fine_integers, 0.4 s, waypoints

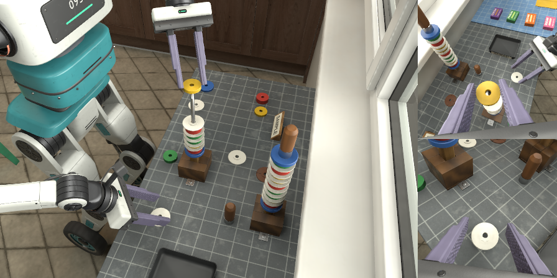R 456 -227 48, 42 49 -77, 76 -64 0, 68. L 468 -34 338, 39 -51 -77, -79 -61 0, 42. Base. Camera 763 -587 870, -27 59 -76, 91 42 0
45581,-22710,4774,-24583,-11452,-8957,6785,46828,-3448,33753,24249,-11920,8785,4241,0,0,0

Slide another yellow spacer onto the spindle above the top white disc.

45592,-22681,4836,-24580,-11460,-8967,6785,47054,-4155,33672,24183,-11885,8871,3251,-1,4,3
